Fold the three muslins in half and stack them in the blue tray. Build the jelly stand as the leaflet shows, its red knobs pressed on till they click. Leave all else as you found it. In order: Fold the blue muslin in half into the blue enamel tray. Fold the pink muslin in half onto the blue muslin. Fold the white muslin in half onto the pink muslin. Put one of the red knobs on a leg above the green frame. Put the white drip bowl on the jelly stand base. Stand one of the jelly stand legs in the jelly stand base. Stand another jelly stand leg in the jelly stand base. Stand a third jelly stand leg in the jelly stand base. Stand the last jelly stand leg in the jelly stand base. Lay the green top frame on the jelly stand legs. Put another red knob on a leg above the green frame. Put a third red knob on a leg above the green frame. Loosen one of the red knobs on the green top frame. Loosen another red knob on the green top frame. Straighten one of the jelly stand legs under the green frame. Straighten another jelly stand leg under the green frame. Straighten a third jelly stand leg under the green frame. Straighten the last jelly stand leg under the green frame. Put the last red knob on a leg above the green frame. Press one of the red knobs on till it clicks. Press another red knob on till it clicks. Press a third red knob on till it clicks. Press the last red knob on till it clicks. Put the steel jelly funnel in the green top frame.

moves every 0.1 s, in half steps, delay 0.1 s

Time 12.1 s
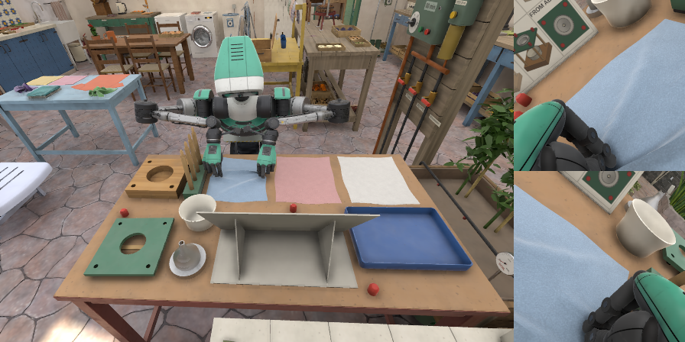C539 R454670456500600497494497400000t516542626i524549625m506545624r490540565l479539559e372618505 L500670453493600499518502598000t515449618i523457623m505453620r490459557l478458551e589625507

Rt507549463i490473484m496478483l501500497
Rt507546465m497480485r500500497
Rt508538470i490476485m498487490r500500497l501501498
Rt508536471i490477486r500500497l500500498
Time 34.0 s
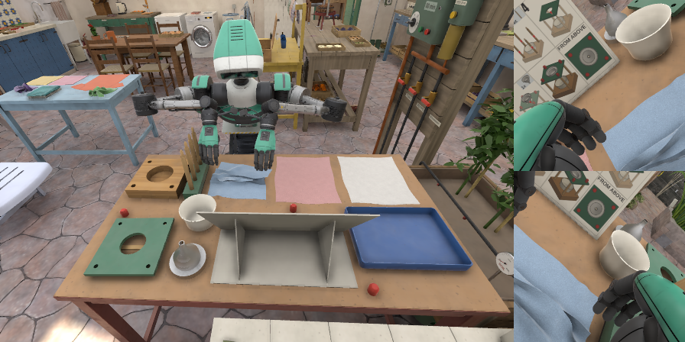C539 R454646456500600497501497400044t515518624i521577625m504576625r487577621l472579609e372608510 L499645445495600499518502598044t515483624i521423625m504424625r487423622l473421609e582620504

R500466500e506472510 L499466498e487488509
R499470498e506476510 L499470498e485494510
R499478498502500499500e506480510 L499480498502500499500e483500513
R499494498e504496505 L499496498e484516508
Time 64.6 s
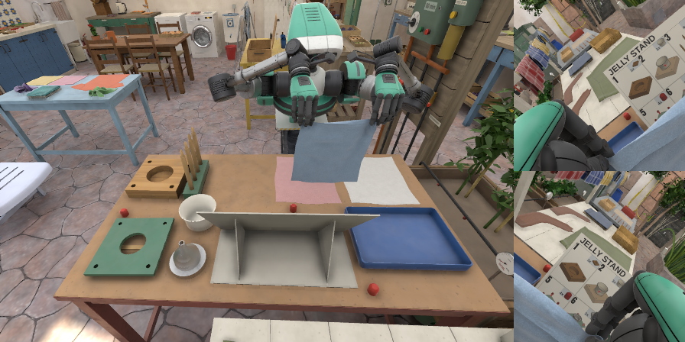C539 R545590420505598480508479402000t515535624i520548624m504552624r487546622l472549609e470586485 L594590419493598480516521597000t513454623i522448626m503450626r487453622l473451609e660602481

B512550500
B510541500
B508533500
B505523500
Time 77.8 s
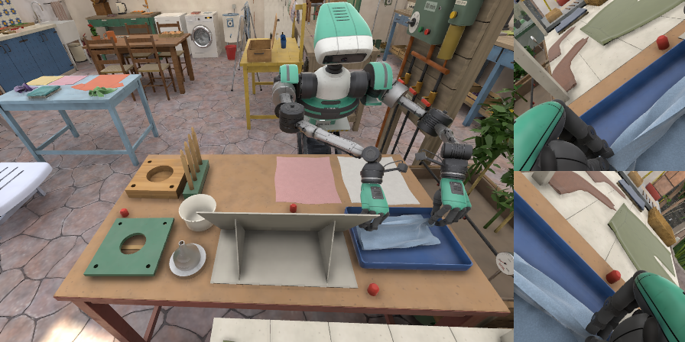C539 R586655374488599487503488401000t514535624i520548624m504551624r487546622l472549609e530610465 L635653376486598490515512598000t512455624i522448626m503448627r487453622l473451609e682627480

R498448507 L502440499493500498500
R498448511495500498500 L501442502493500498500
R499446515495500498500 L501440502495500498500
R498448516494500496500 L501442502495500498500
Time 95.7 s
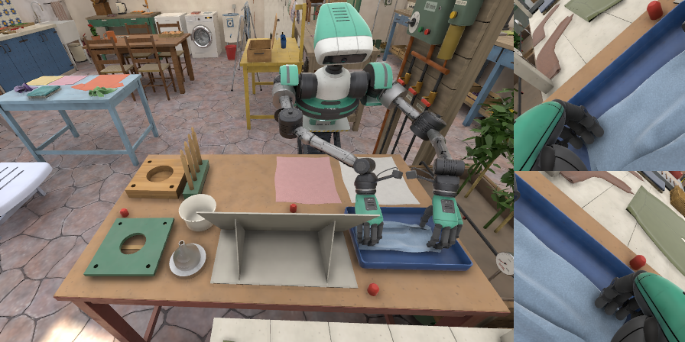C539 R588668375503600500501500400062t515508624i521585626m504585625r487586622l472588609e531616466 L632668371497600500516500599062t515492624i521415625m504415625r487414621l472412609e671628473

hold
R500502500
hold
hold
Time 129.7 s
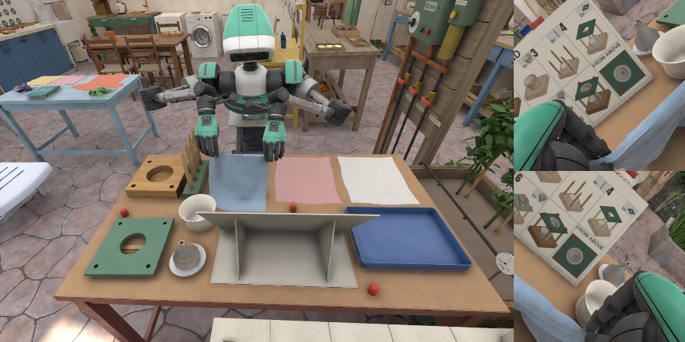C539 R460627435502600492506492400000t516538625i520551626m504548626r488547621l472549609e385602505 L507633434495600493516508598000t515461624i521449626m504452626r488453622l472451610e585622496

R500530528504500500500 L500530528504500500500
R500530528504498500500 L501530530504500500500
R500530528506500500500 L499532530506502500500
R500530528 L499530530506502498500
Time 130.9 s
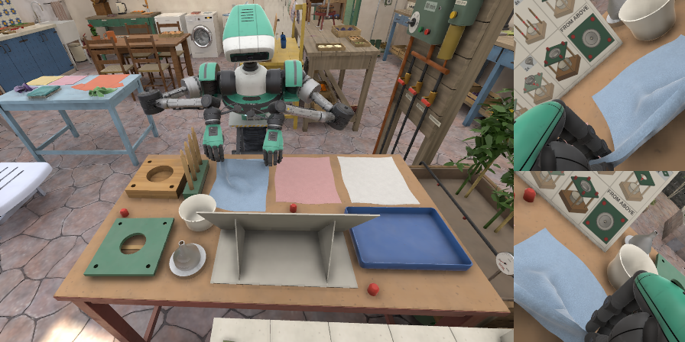C539 R460646452502600502507502400000t516538625i520551626m504548626r488547621l472549609e379609511 L507652451497600502516499599000t515461624i521449626m504452626r488453622l472451610e591630503

R501528532504500500500 L501520525504500500500
R500526532504500500500 L501520525
R500526532 L501518525502500499500
R501526532504500500500 L500518523502500499500e508500505
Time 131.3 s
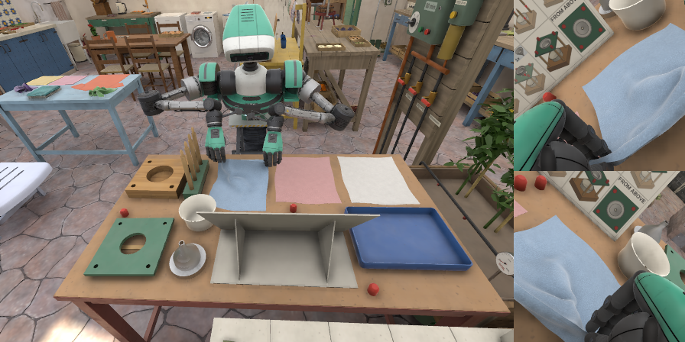C539 R460651458502600504507504400000t516538625i520551626m504548626r488547621l472549609e378611513 L507657456497600504516497599000t515461624i521449626m504452626r488453622l472451610e592632505

R501526532 L500518523504500499500
R500526532504500500500 L500518522
R500526532504500500500 L500516522504500499500
R500526534 L500518523
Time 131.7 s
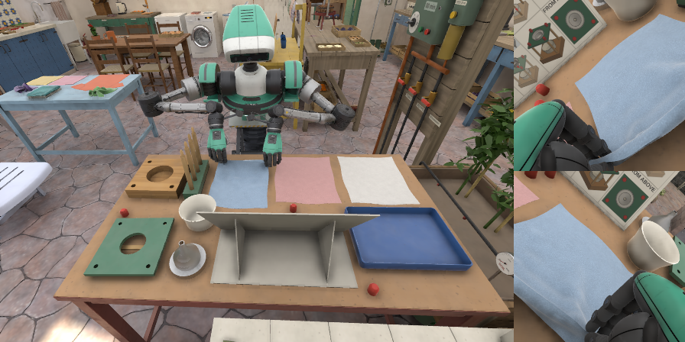C539 R460657465501600507507507400000t516538625i520551626m504548626r488547621l472549609e376613514 L507660461498600505516495599000t515461624i521449626m504452626r488453622l472451610e593632506

R502526533504500500500 L500520523504500500500
R501528532 L500520522
R501528530504500500500 L501520519
R500530528 L500522517502500499500
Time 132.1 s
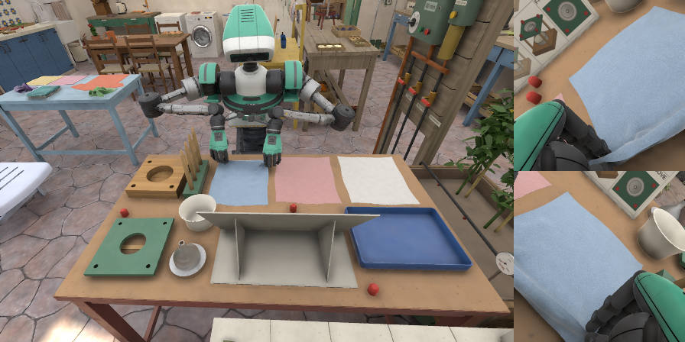C539 R461662471501600509506509401000t516538625i520551626m504548626r488547621l472549609e375615516 L508665465497600508516493598000t515461624i521449626m504452626r488453622l472451610e594634508

R499528515498500501500 L499518509
R500524500494500500500 L500516500498500501500
R501518491494500500500 L500512494496500500500
R499514487496500500500 L499508492496500500500
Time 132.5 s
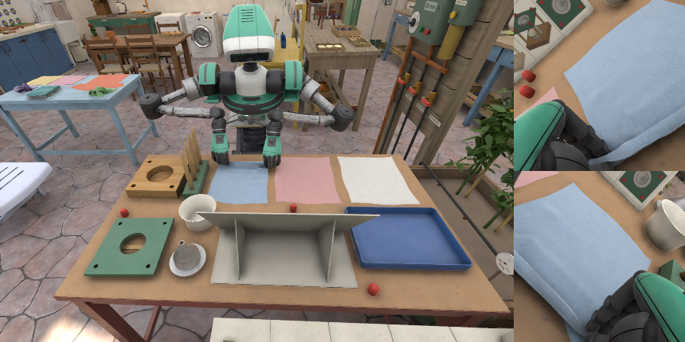C539 R461667474501600508506508401000t516538625i520552626m504548626r488547621l472549609e375617517 L508668467498600508516493598000t515461624i521449626m504452626r488453622l472451610e595635509

R500512489
L500502496
hold
hold
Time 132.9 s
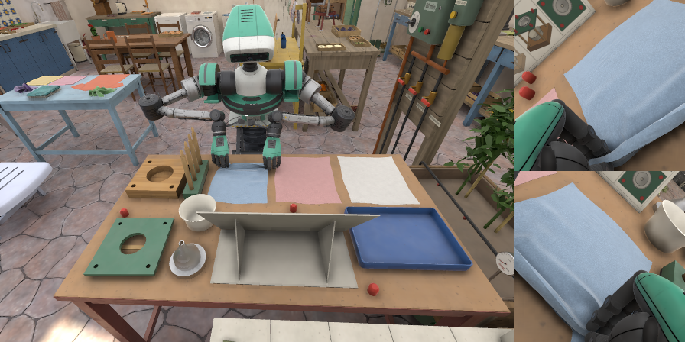C539 R461669472501600506507506400000t516539624i520551626m504548626r488547621l472549609e375618517 L507669465498600506516494599000t515461624i521449626m504451626r488453622l472451610e595635509

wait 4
L499500498
hold
hold
hold
R500502500498502501500t500512496i500494498m500498499r499503501l499503501 L500502500498502501500t501489496i500507498m500502499r499496501l499497501
R501502502t499495500i501510502m499515502r499514502l496515503 L501502502498504501500t500506499i501490501m499486501r499484502l497486503
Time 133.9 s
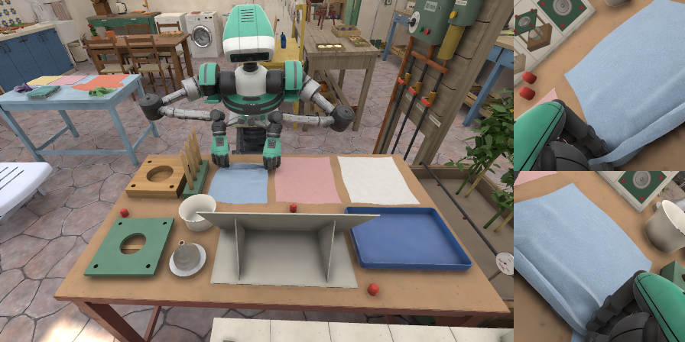C539 R461669472501600506506506400000t516539624i521551626m504548626r487548622l472550609e375618517 L507669465498600506516495599000t515462624i521449626m504451626r487453622l472450610e595635509

R501502504500502500500t499476501i501531502m499532502r499531502l498529502 L501502504500504500500t500524500i500473501m499472501r498467501l498472502
R500502504t499468501i500530500m500534501r500530500l502531499 L500500504t500531501i500469500m500470500r499470500l502471500
R500500504t500475499i500525498m500525498r501519498l503522498 L500500504i499472498m501478499r502482498l502478498
R499504503t500488499i499520496m501520497r501511498l502512498 Li499478497m501481498r502489498l502489498
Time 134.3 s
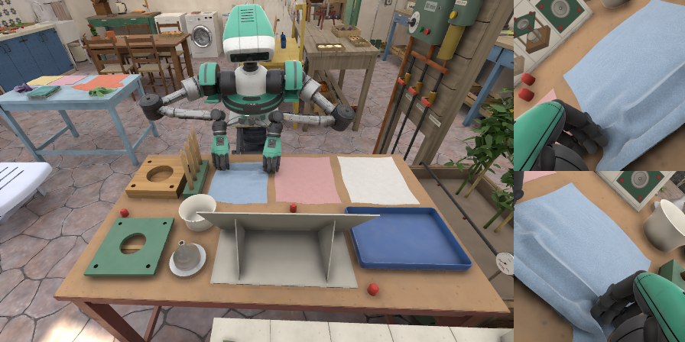C539 R461669473501600505505505400047t515515626i521577627m504576627r487578623l471580611e375618517 L507669466498600505518495598047t515485625i521424627m504424626r486421623l471421612e595635509

R501502502502500499500i500511497m501515497r501507499l501505499 L501502502503500501500i499485497m500489499l502494498
R501498502504500499500i500503500m500511499l501502499 L500500504504500500500i500494499m500491499l501496499
Ri500497501 L500498504i501504501l500496499
R501496502m500498501r500501500l500502499 L499496503i501507502
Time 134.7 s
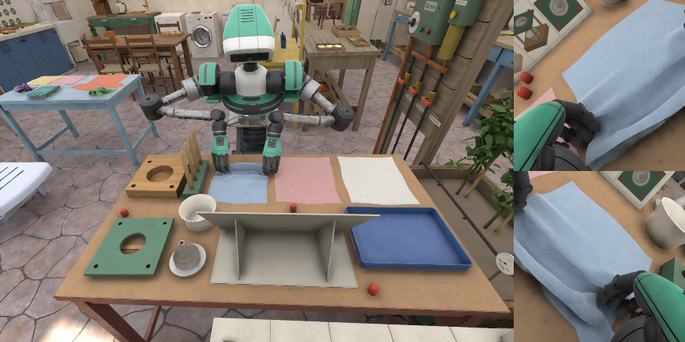C539 R461669473502600507505507400069t515507625i521589625m504594624r488586622l473586610e375618517 L507669467498600507518493598068t515492625i521408624m504410624r488414622l472412610e595635509

R501490502m500494502l499503499 L500492500m500499501l500499499
R500484500m500493502l499503499 L500484500m500503501
R497474497i500499500e500484500 L499474498m500504501
R495464491m500498500e500480500 L495464493
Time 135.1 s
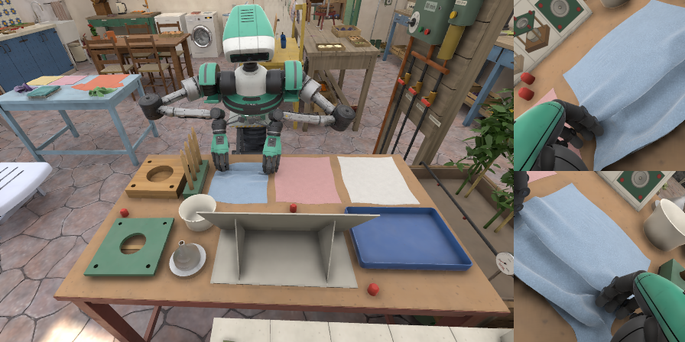C539 R461666473502600507505507400065t515507625i521587625m504587626r488587622l473585610e375616517 L507666467498600507518493598065t515492625i521414625m504412625r488414622l472411609e595634509

R492458479496500500500e498478501 L491460482496500500500m500502500
R487462466492500501500 L485462472492500501500
R482468453489500500500 L479470457490500502500
R478476444491500499500 L474476448490500502500
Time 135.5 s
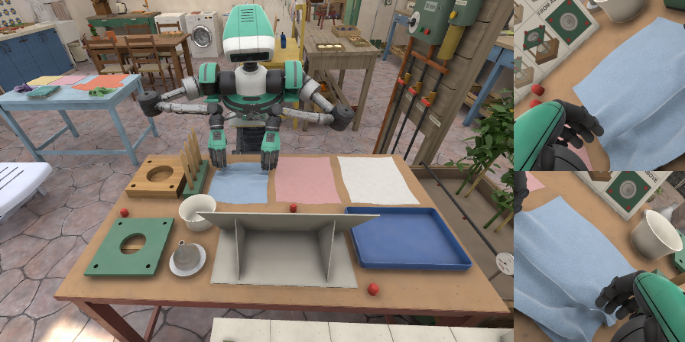C539 R458659467501600503505503400064t515507625i521586625m504586625r488587622l473585610e374613518 L505659461497600503518498598064t515492625i521414626m504413625r488414622l472411609e591633504

R480488441 L475486447
R484496446 L478494455
R492498467498500501500 L489500470
hold
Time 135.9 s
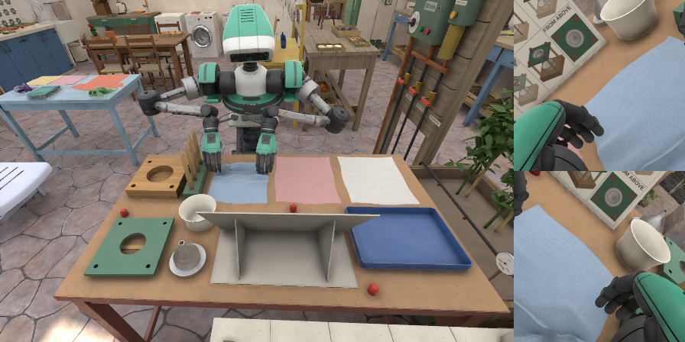C539 R455657457502600501505501400064t515507625i521586625m504586625r488587622l473585610e374612517 L500657452497600501518500598064t515492625i521414626m504413625r488414622l472411609e586633500

R500498500
hold
hold
hold
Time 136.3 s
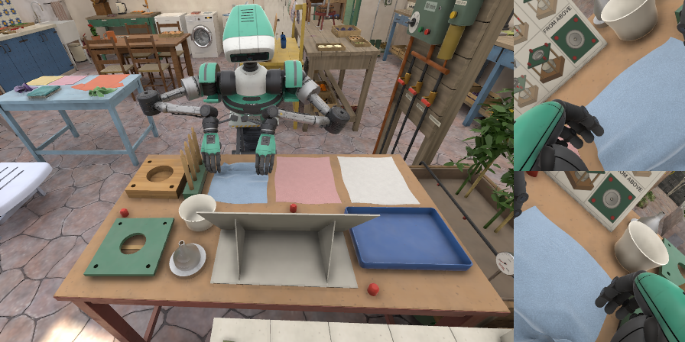C539 R455657457501600500505500400064t515507625i521586625m504586625r488587622l473585610e374612517 L500657452497600501518500598064t515492625i521414626m504413625r488414622l472411609e586633500

R503504492500498500500 L501502491e501492497
R508506482502496499500 L504504481502502499500
R514510469504492500500 L504508466504504499500
R517512459504488500500 L505512457506506498500
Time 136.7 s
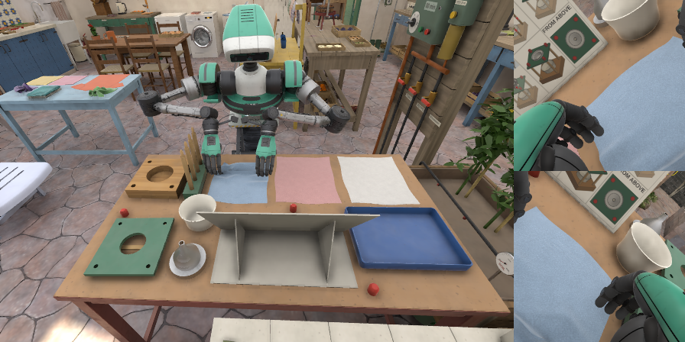C539 R456658453502600502508502400064t515507625i521586625m504586625r488587622l473585610e376613515 L501658449497600502519499598064t515492625i521414626m504413625r488414622l472411609e586632499

R517516449504484500500 L506514448506508498500
R514520443506484500500 L508516443506508498500
R511522440506486500500 L507520441504508499500
R509522439504488500500 L506520442504506499500
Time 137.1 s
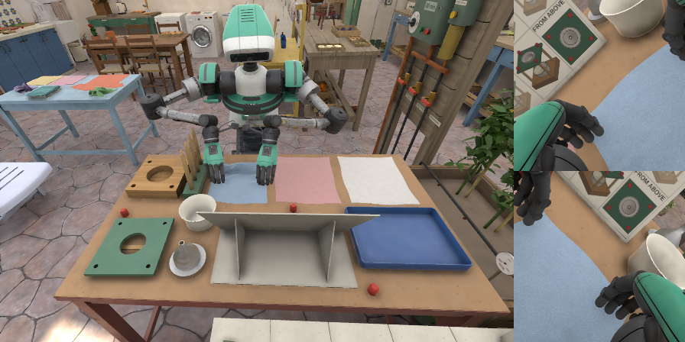C539 R459662442501600507519506402064t515507625i521586625m504586625r488587622l473585610e381615509 L502662438499600506524494597064t515492625i521414626m504413625r488414622l472411609e583632497

R504520445 L504520449
R502522454 L501518457
R497528465 L500518466
R496528474 L499514475
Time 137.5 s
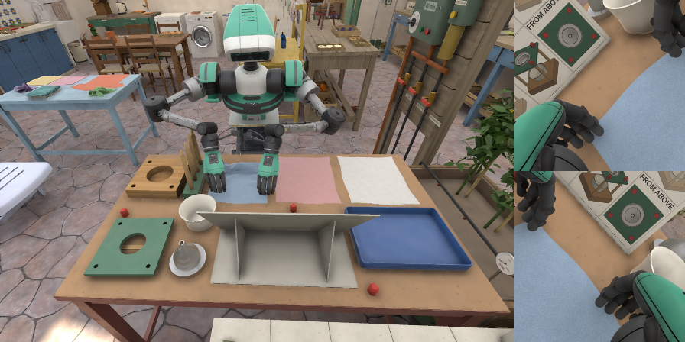C539 R461663435501600506522506403064t515507625i521586625m504586625r488587622l473585610e385615505 L503665430500600507526493596064t515492625i521414626m504413625r488414622l472411609e579632496

R498504490500500500500 L497502499502500499500
hold
R497504493502500499500
hold
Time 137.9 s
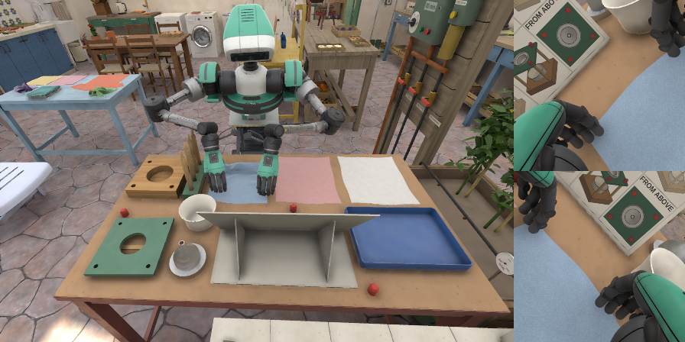C539 R461662434501600506522505403064t515507625i521586625m504586625r488587622l473585610e385615505 L503665431500600508526493596064t515492625i521414626m504413625r488414622l472411609e580632496

hold
R499500498500500500500
R503496503
R506490504
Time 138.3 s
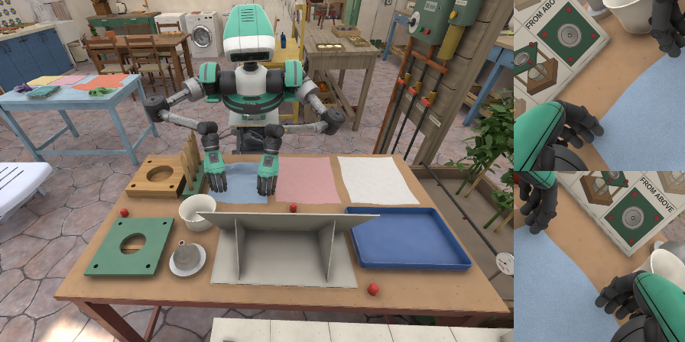C539 R461662434501600506523505403064t515507625i521586625m504586625r488587622l473585610e385615505 L503665430500600508526492596064t515492625i521414626m504413625r488414622l472411609e580632496

R505490507
R503492507
hold
hold
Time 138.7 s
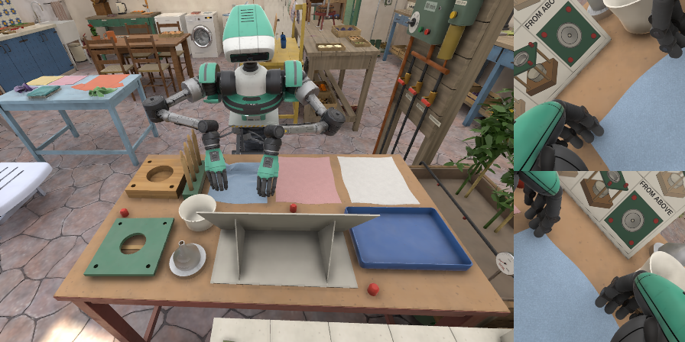C539 R462660435501600506523505403064t515507625i521586625m504586625r488587622l473585610e385615505 L503665430500600508526492596064t515492625i521414626m504413625r488414622l472411609e580632496

hold
R500500500
R497512493 L499506498
R489540476503500501500 L500518489498500501500
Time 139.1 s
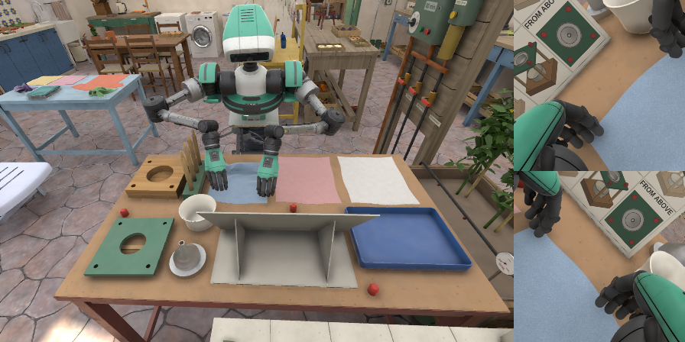C539 R462661435501600506523505403064t515507625i521586625m504586625r488587622l473585610e385615505 L502665430500600508526492596064t515492625i521414626m504413625r488414622l472411609e580632496

R487556471 L501524485
R485560478505502502500 L501524485
R499498487499500498500 L496500495
L497486503
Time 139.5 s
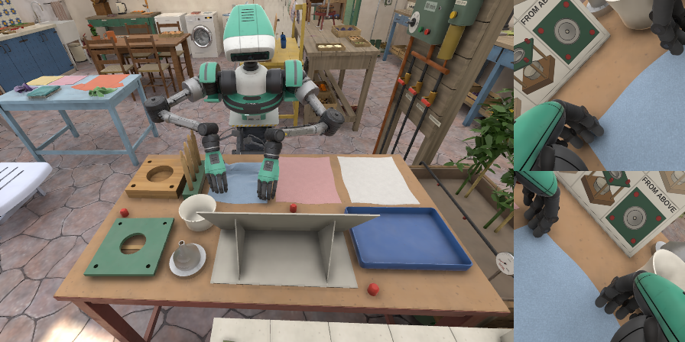C539 R462663434501600506523505403064t515507625i521586625m504586625r488587622l473585610e386616505 L503669428500600507526493596064t515492625i521414626m504413625r488414622l472411609e579634496

hold
hold
hold
R499496498
R500486500501502502500
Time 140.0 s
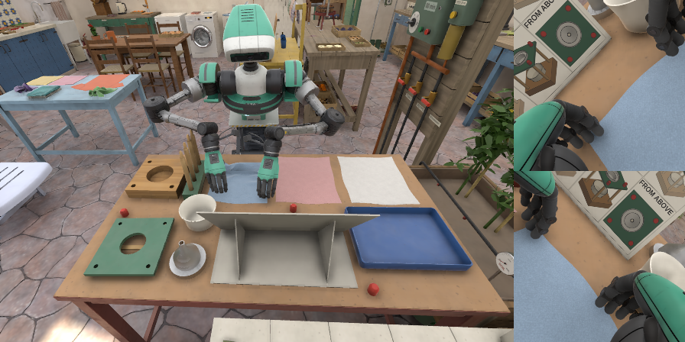C539 R462662433501600505523505403064t515507625i521586625m504586625r488587622l473585610e386615504 L502666429500600507526493596064t515492625i521414626m504413625r488414622l472411609e579633496

R501474502501504502500
R501468508501506502500
R502464510500508500500
R499464509500512500500
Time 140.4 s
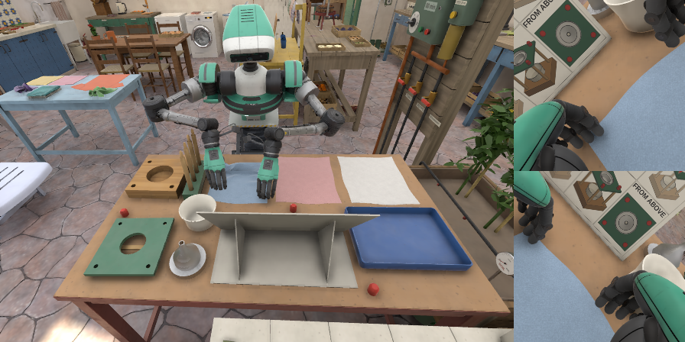C539 R462656434501600505519505402064t515507625i521586625m504586625r488587622l473585610e386613504 L502666428500600507526493596064t515492625i521414626m504413625r488414622l472411609e579633496

R499468509500512500500
R499470509500512500500
R498476507500510500500
R498482505500508500500
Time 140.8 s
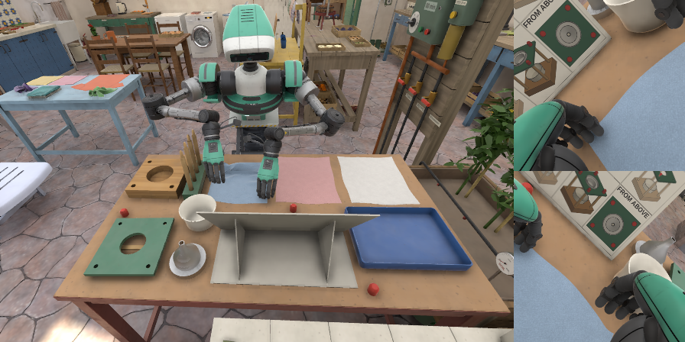C539 R461650436501600505511505401064t515507625i521586625m504586625r488587622l473585610e386611504 L502667428500600507526493596064t515492625i521414626m504413625r488414622l472411609e579633496

hold
hold
hold
R498500507 L500492506
R498500516498498501500 L501482513498500501500
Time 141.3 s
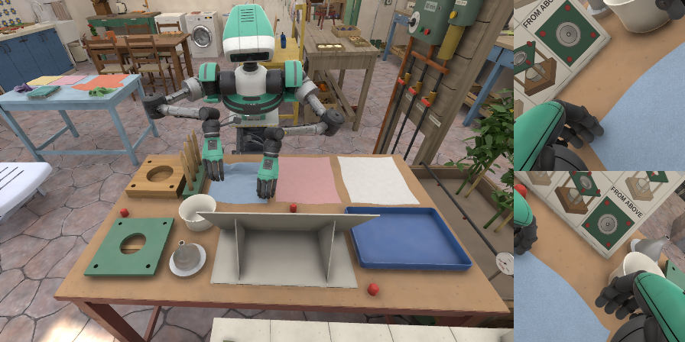C539 R461649436501600505509505401064t515507625i521586625m504586625r488587622l473585610e386610504 L502667429500600507526493596064t515492625i521414626m504413625r488414622l472411609e579633496

R497502525496498500500 L500470522494502502500
R496504534496496500500 L498466529493502503500
R495508543496496500500 L498472539491504505500
R497512548493494498500 L499482548491502505500
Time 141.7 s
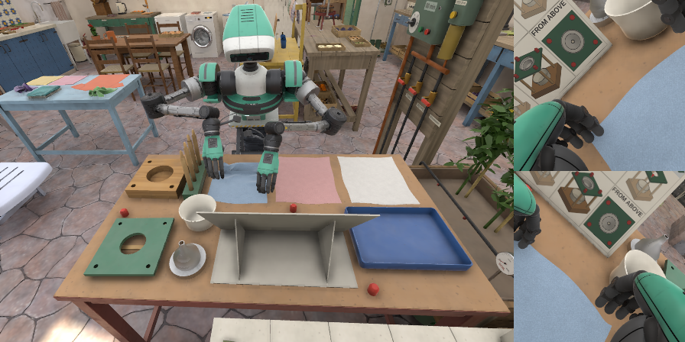C539 R461650441501600502511502401064t515507625i521586625m504586625r488587622l473585610e382611508 L502661433498600503527497596064t515492625i521414626m504413625r488414622l472411609e583632498

R500520551493494498500 L499490558493502505500
R501526553493494498500 L496496562493502505500
R502532551493494498500 L494500562495504504500e526502524
R503536546494494500500 L494502558494502502500e523500521
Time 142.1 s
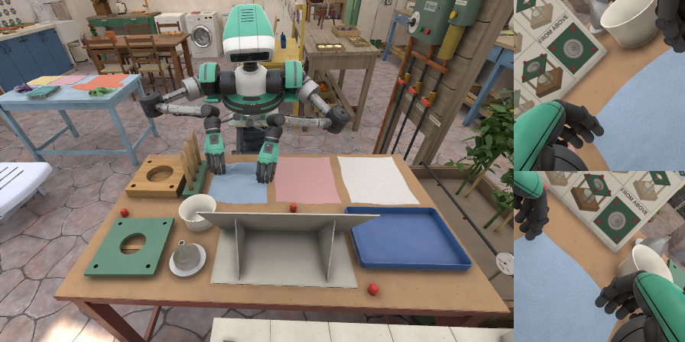C539 R460654451502600497515497401064t515507625i521586625m504586625r488587622l473585610e377613514 L502659444494600497528504596064t515492625i521414626m504413625r488414622l472411609e589634503

R504538537 L497512548
R504540526 L497524536
R502534516 L498526522
R502524510 L498520516
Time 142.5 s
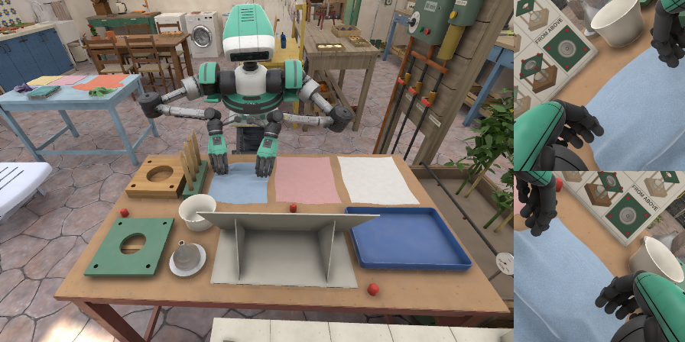C539 R461662458502600495517494402064t515507625i521586625m504586625r488587622l473585610e375616516 L501662453494600495529506596064t515492625i521414626m504413625r488414622l472411609e591635506

R500512506 L499510509
hold
hold
hold
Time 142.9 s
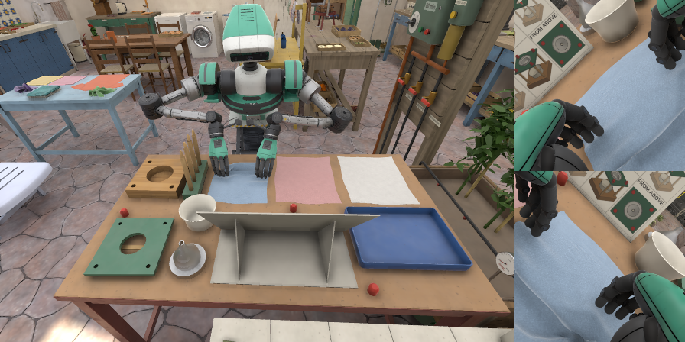C539 R461664459502600495517495402064t515507625i521586625m504586625r488587622l473585610e375616517 L501664455494600496529506596064t515492625i521414626m504413625r488414622l472411609e592636506

R502510499 L500510500
R502520499 L502520499
R500524500 L502524499
R500518500 L499518498
R500514500 L498514501
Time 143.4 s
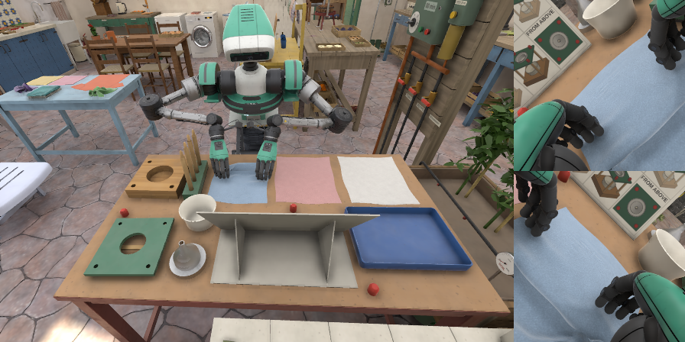C539 R462667459502600495517495402064t515508625i521586625m504586625r488587622l473585610e376618517 L501667454494600496529506596064t515492625i521414626m504413625r488414622l472411609e592637507

R500512500 L500510500
L502506499
hold
Lt499500499
